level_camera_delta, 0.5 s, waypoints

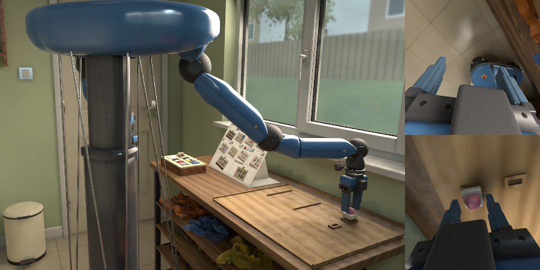R 562 482 1170, 0 100 -1, -88 0 -47, 49. L -400 471 1798, 0 100 0, 94 0 -35, 94. Base. Camera 548, 0 18 98, 100 -2 0

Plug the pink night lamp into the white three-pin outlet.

R500524500500500500500 L500500500 B500500500
